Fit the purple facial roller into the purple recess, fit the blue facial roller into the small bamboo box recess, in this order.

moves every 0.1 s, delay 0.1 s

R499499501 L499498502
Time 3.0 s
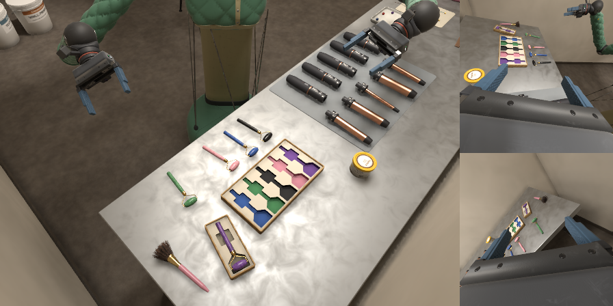C554 R417654404545537419414542472110e335705535 L593648442417539460455497589110e685661576

R501500499
R504500497500500501492
R509502491500499502500 L499499501
R515504485500498503491
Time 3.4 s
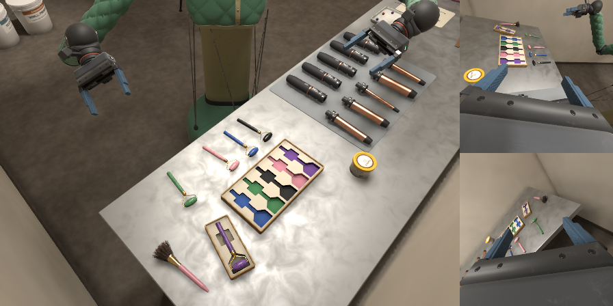C554 R419655402544538419413541472102e336705532 L593648442417539460455496589110e685661576

R523507477499498504500
R531509471499498505490
R535510466500497506500
R537510465500497507489
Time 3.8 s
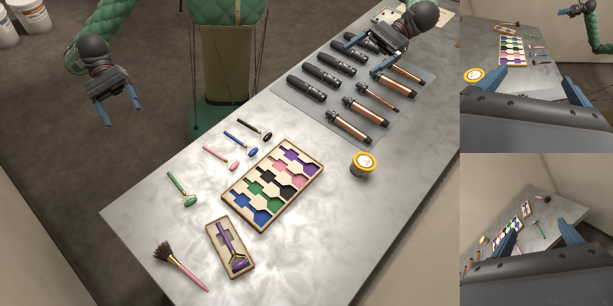C554 R429658392544540420412536469083e342707522 L593649442417539460455496589110e685661576

R539511464500497507500
R539511464500497507490
R538511464499497507500
R538511464499497507489
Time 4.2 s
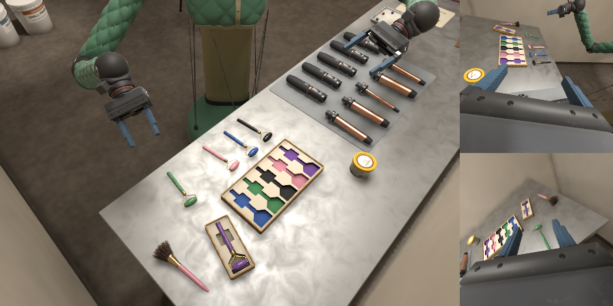C554 R447664374543545422410525464062e358706501 L593649442417539460455496589110e685662576

R538511463500497507500
R539511462500497507490
R539511463499497507500
R537511464499497507490
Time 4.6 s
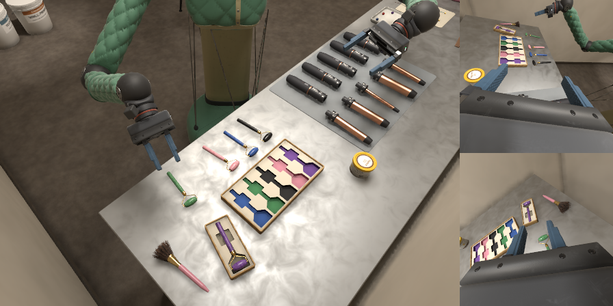C554 R464669358542550424410516460041e372704486 L593649442417539460455496589110e685662576

R538511463500496507500
R537511463500497507488
R538511464499497507500
R539512463499497507497
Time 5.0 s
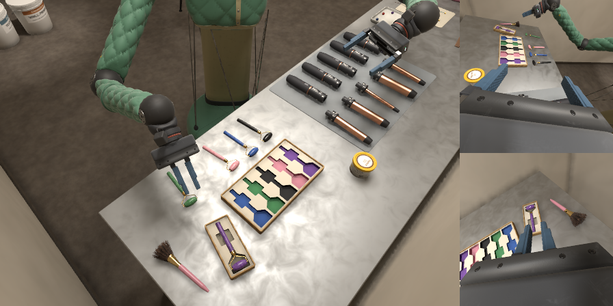C554 R478674344541553426410508456019e383700476 L593649442417539460455496589110e685662576

R536515465500497506500
R532520468500498504500
R525524475
R517524483
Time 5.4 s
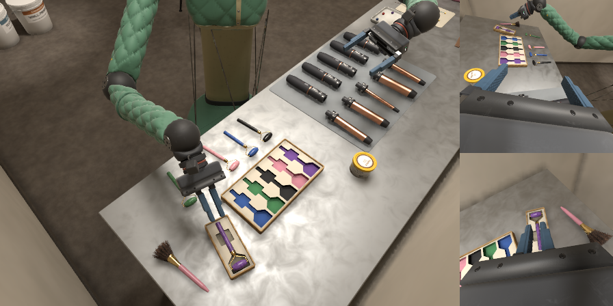C554 R494683328539557427412500453016e402694464 L593649442417539460455496589110e685661576

R508521492
R503515497
R499508500
R498503501
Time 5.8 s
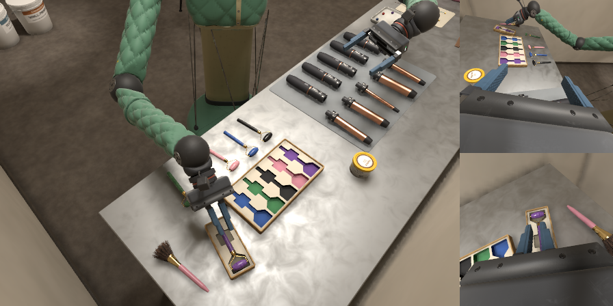C554 R497690325539556427412500453016e405695464 L593648442417539460455496589110e685662576

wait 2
R499498501
hold
R499497501
R498496502
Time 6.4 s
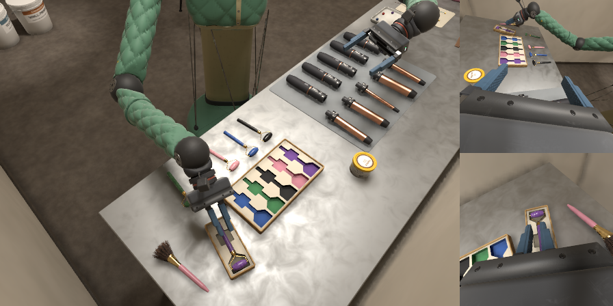C554 R497690325539556427412501453016e405696465 L593648442417539460455496589110e685661576

hold
hold
hold
Re502495496
Re491484492
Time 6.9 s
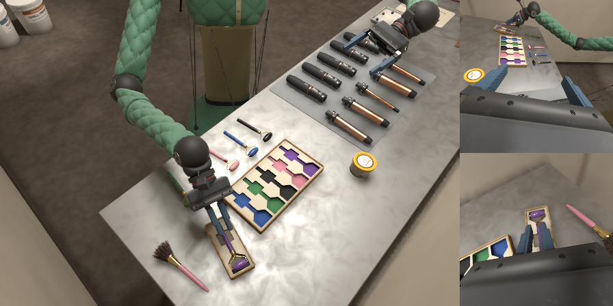C554 R496690326539556427412501453016e404695464 L593648442417539460455496589110e685661576

Re482473488
Re480468487
Re482468488
Re484466487
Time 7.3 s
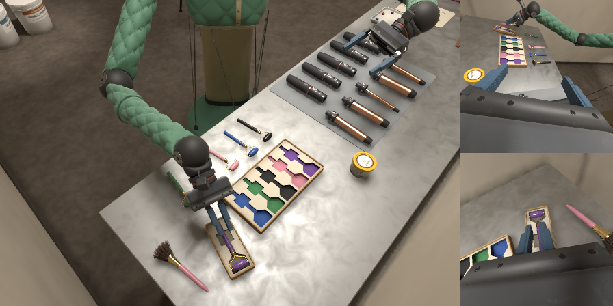C554 R497690326539556427412500453016e394684461 L593648442417539460455496589110e685662576

Re487465487
Re489465488
Re491465489
Re493465489
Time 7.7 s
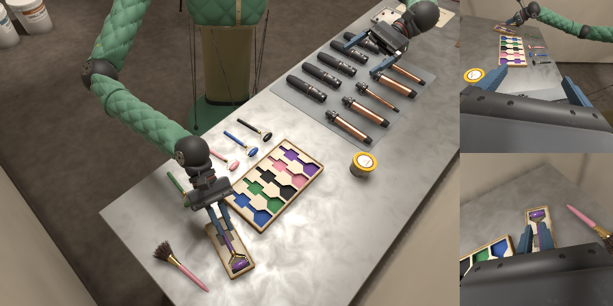C554 R497690326539556427412500453016e388673458 L593648442417539460455496589110e685662576

Re495464489
Re498464489
Re501468490
hold
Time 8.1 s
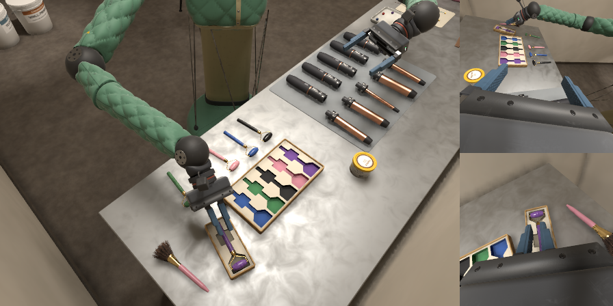C554 R497690326539556427412500453016e383658454 L593648442417539460455496589110e685662576

hold
hold
R499499501
R499501501
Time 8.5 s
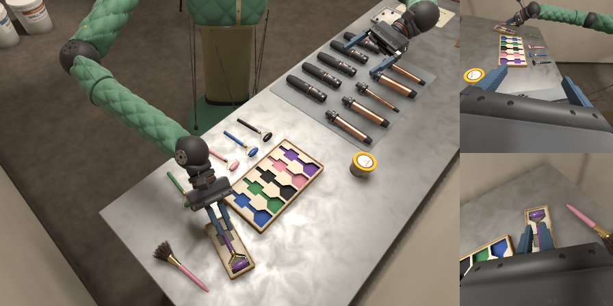C554 R496690326539556427412501453016e383654453 L593648442417539460455496589110e685662576

R499505502
R499511502500500501500
R499516502
R499518502
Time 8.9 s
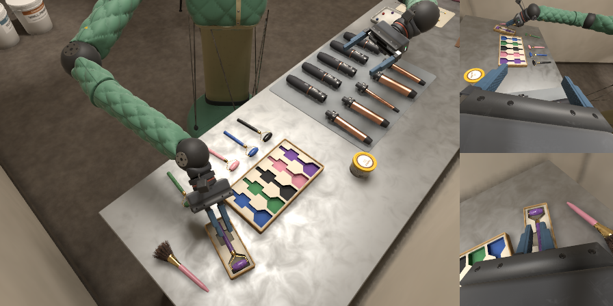C554 R496695326539557427412500453016e383656454 L593648442417539460455496589110e685662576

R499517502499501500500e509510499
R499514501
R500512501
R499508501
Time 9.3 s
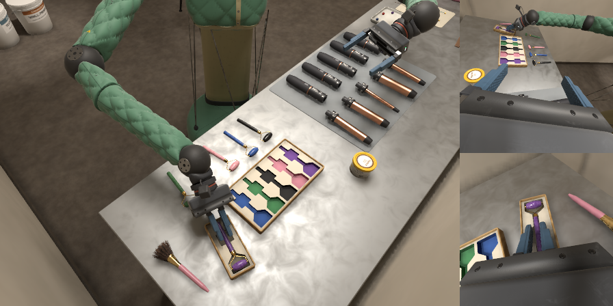C554 R496702326538556426411499454016e384659454 L593648442417539460455496589110e685662576

R499505502
hold
hold
hold
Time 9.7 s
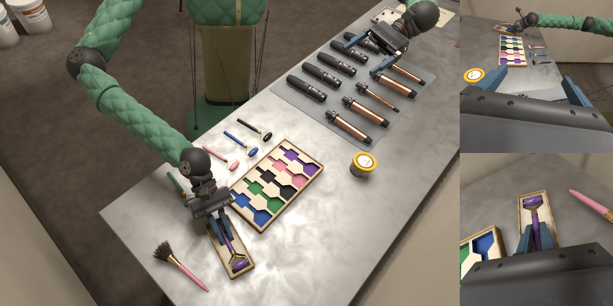C554 R496703326538556426411499454016e384660454 L593648442417539460455496589110e685662576

R499498501500500500484
hold
hold
hold
hold
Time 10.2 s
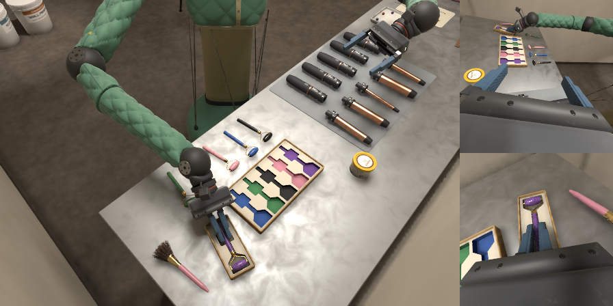C554 R496703326538556426411499454011e384660454 L593648442417539460455496589110e685662576

hold
R500495501
R500490501
R499481501500499500500
R500475503
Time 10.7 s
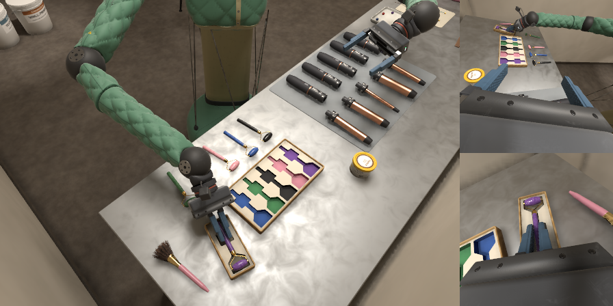C554 R496701326538556427411499454011e384659454 L593648442417539460455496589110e685662576

R505469509500497500500e501484495
R513467519500496500500e500484496
R522473530500495500500e501490497
R530485540500495499500e503501499
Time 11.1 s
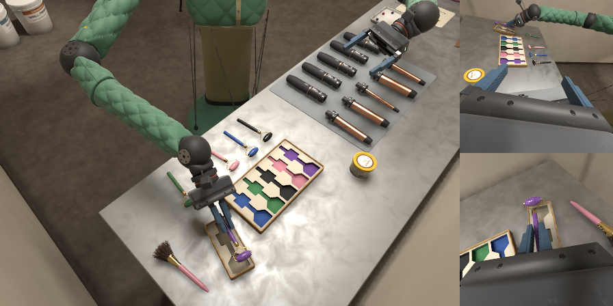C554 R500689331541557428413499450011e381653454 L593648442417539460455496589110e685662576

R534493544500494499500e505506499
R534496545500495500500e507507499
R533498544500495500500e509507498
R534498545500495500500e511509498
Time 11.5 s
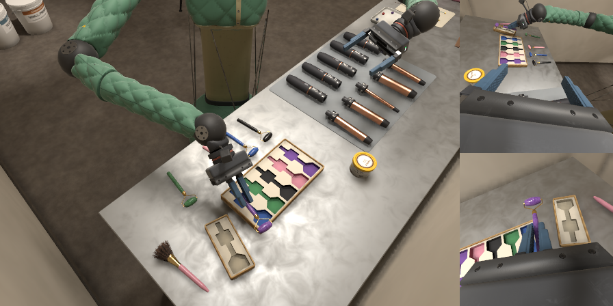C554 R514687348546556431417499444011e382655454 L593648442417539460455496589110e685662576

R534499546500495499500e512510498
R534499546500495499500e514510497
R533499545500495500500e514509497
R533498544500495500500e517509496
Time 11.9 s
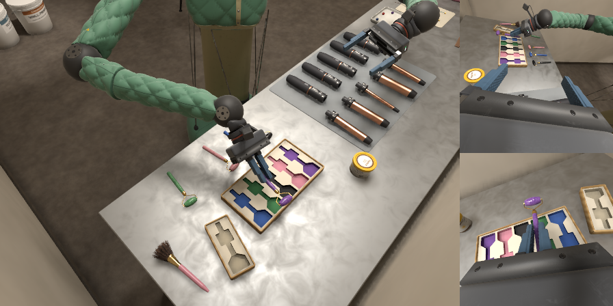C554 R528687367551556435421500438011e385658454 L593649442417539460455496589110e685662576

R533498544500495500500e519509496
R533500545500496500500e520510496
R531503543500495499500e520510496
R528507538500495499500
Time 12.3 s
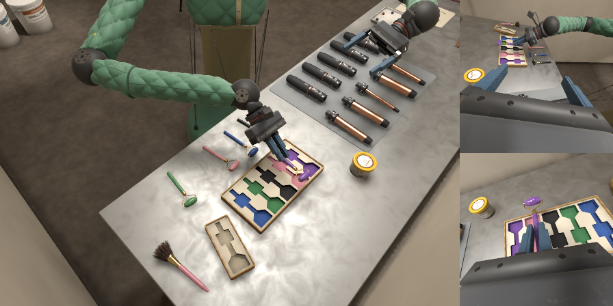C554 R543687385555556438425499433011e391662452 L593648442417539460455496589110e685661576

R519515527500496500500
R512520517500497500500
R504518507
R500511502500499499500
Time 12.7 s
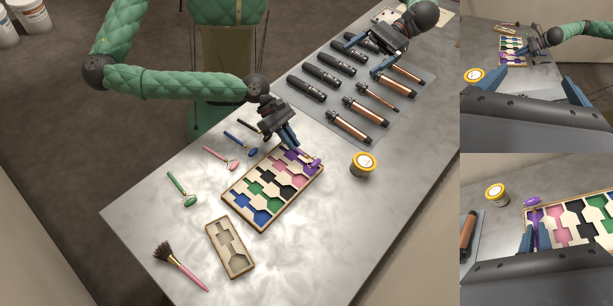C554 R550694394558556441429500430011e395668453 L593648442417539460455496589110e685661576

R498505501
hold
hold
R500498501
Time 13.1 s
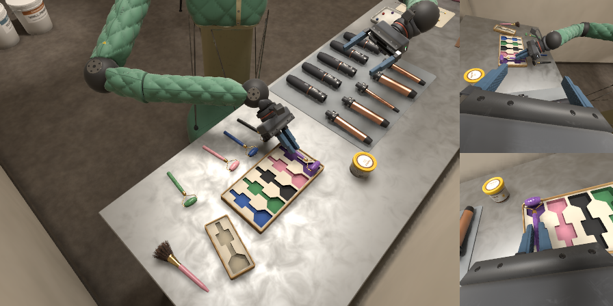C554 R550697394559556442429500429011e394669454 L593648442417539460455496589110e685661576

hold
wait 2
R499500501
R499502501
R499503501
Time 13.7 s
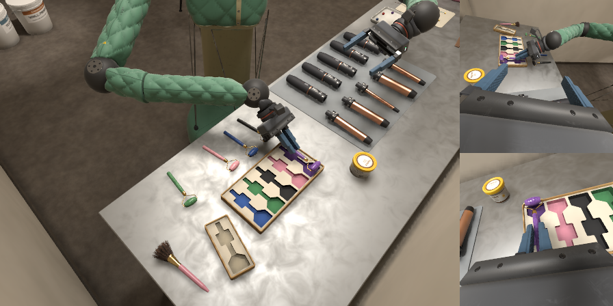C554 R550697394559556442429500429011e395670454 L593648442417539460455496589110e685661576

R499503501
R499503501
R498503501499500501500e504500499
R498504501e504500499
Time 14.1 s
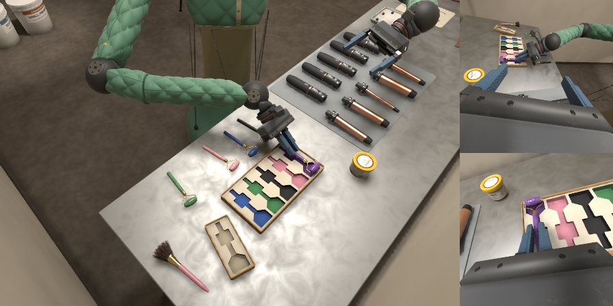C554 R550699394559556442429500429011e395671454 L593648442417539460455496589110e685661576

R499503501500500500500e504501499
R499504501e504503500
R499503501
R499504501
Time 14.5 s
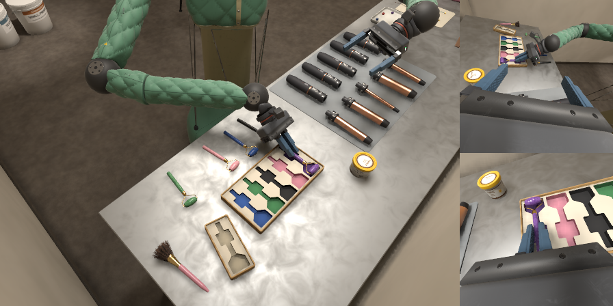C554 R550702394558556442429500429011e395671455 L593648442417539460455496589110e685661576

R499504501
R499503501
R499502501
R499498501
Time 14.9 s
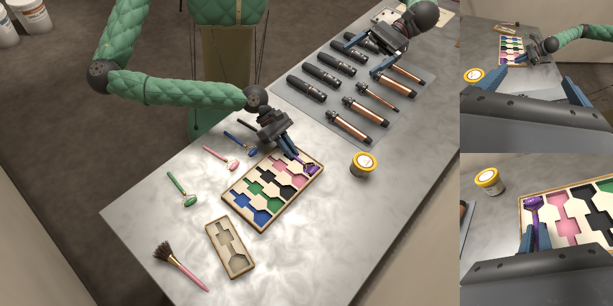C554 R550703394559556441429500429011e395672455 L593648442417539460455496589110e685661576

hold
hold
hold
hold
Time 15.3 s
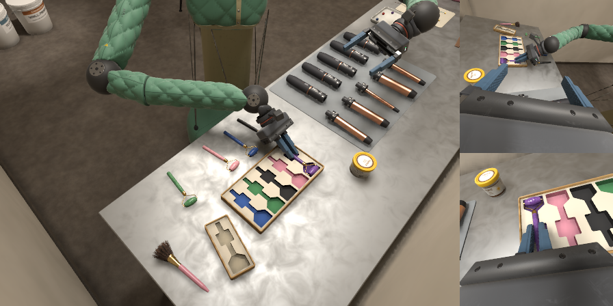C554 R550703394559556441429500429011e395672455 L593649442417539460455496589110e685661576

hold
hold
R499499501500500500510
R499498501500500500505
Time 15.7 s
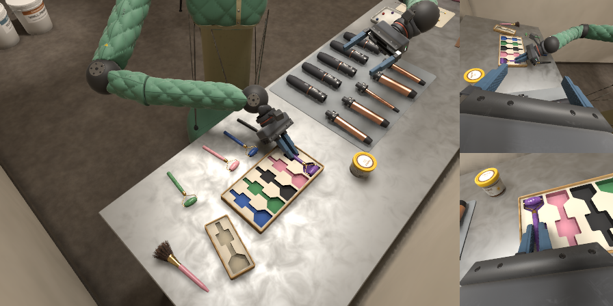C554 R550703394558556442429500429011e395672455 L593648442417539460455496589110e685661576

hold
hold
hold
hold
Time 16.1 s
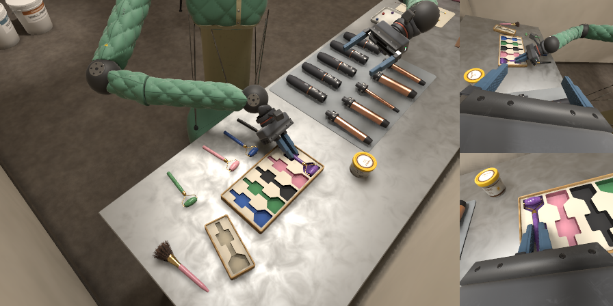C554 R550703394558556442429500429011e395672455 L593648442417539460455496589110e685661576

hold
R499496501
R499493501
R499485501
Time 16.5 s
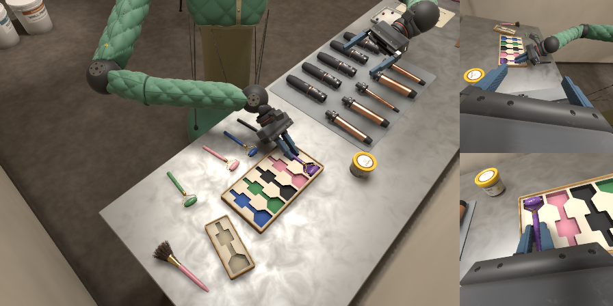C554 R550703394558556442429500429016e395672455 L593648442417539460455496589110e685661576

R499478501
R492472504e495484495
R481471509500499500505e484483499
R467477513e471485505
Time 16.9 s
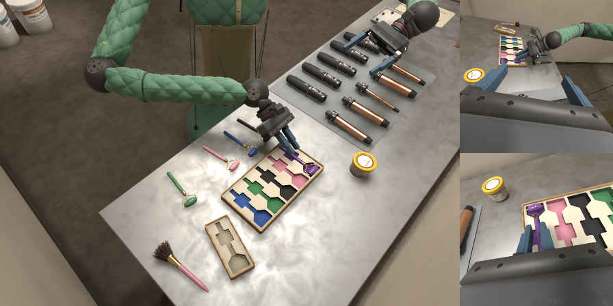C554 R548694395558556441429500429016e391666454 L593649442417539460455496589110e685661576

R457486517500499500508e462490512
R453494519e458494516
R451498520501499500503e456495520
R451500520e457495522
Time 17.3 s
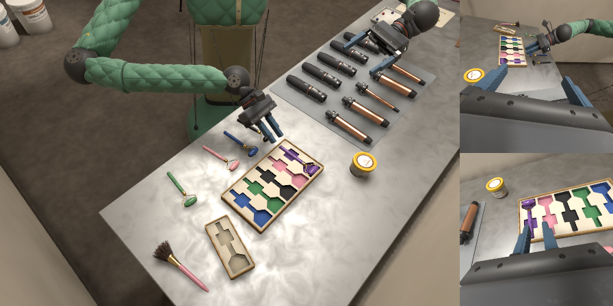C554 R533689401559556442430499428024e377663459 L593648442417539460455496589110e685661576

R451499519500499501503e457494524
R455502519e461496524
R458506517e464496524
R468513513501499500500
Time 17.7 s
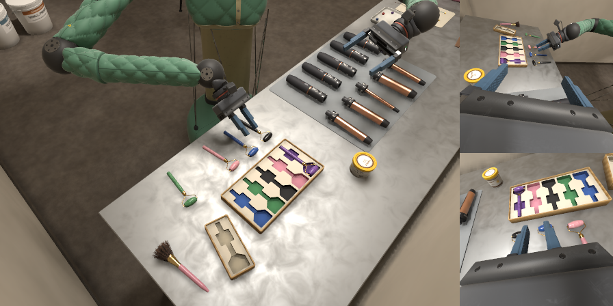C554 R512690410559557443431499428030e355661472 L593648442417539460455496589110e685661576

R481517508
R490517505 L500499501
R496512502
R499506501
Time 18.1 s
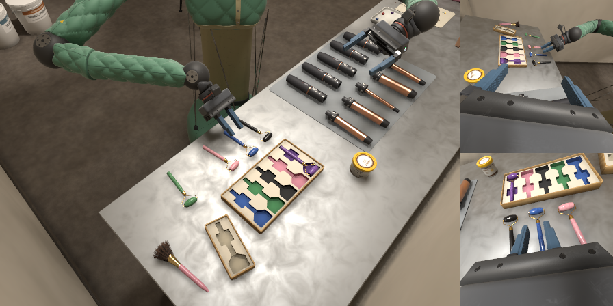C554 R505696412560558444432500427030e350663476 L593648442417539460455496589110e685661576

R499502501
hold
hold
hold
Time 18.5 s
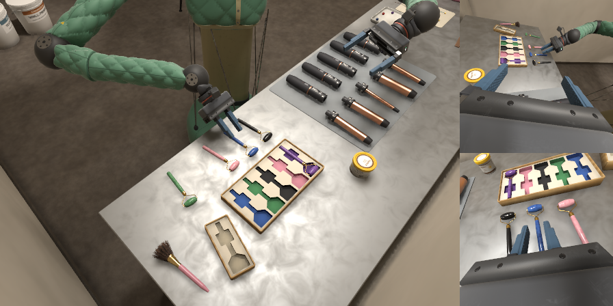C554 R504698412560558444432500427030e350664477 L593648442417539460455496589110e685661576

hold
hold
R500499501
R501499501
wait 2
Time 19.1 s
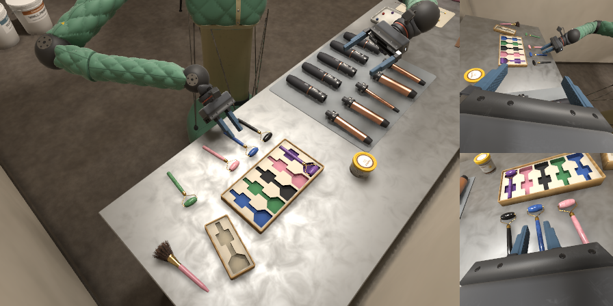C554 R505698412560558444432500427030e350664477 L593648442417539460455496589110e685661576

hold
R498501501
R498504501
R498509501
R499511501e503505499
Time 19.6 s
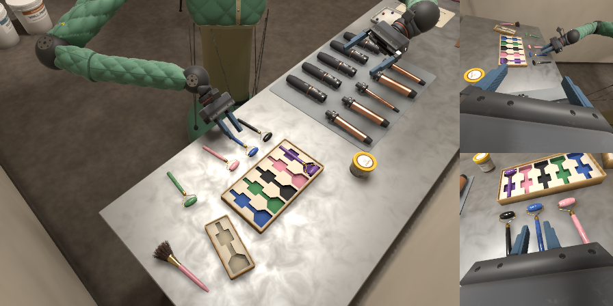C554 R505700412560558444432500427030e350665477 L593648442417539460455496589110e685661576

R499511501
R499509501
R499507501
R499505501
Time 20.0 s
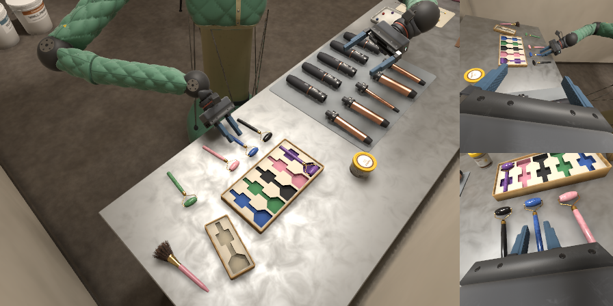C554 R505704412560558444432500427030e350667478 L593648442417539460455496589110e685662576

hold
hold
R500498501500500500470
hold
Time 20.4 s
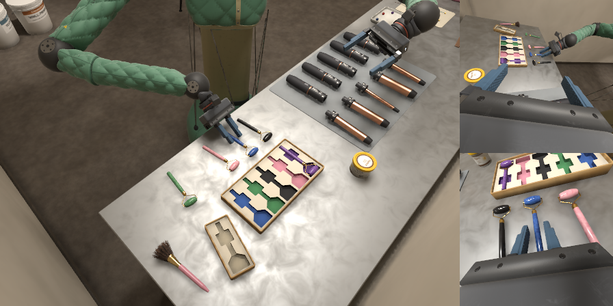C554 R505705412560558444432500427030e351668478 L593648442417539460455496589110e685662576

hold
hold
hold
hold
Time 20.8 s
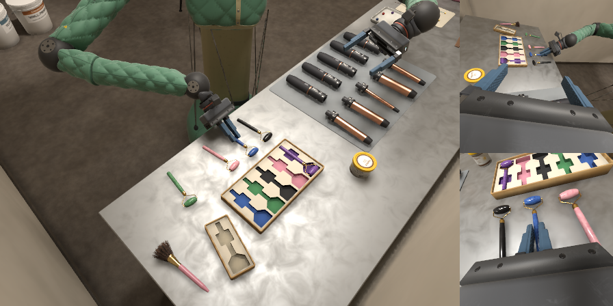C554 R505705412560558444432500427011e351668478 L593648442417539460455496589110e685662576

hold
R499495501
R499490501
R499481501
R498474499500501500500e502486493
